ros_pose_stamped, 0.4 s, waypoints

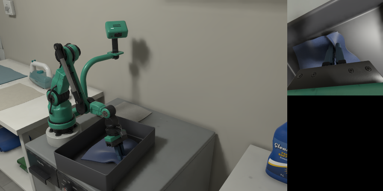R 304 31 25, 31 -3 -95, -8 -100 0, 4. Camera 849 -525 638, -56 71 -42, 79 61 -1
pose: {position: {x: 0.3039, y: 0.0310, z: 0.0251}, orientation: {x: 0.987, y: -0.038, z: 0.157, w: 0.008}}
gripper: {position: 0.0041}

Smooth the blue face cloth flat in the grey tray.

pose: {position: {x: 0.3052, y: 0.0402, z: 0.0217}, orientation: {x: 0.987, y: -0.039, z: 0.158, w: 0.007}}
gripper: {position: 0.0271}
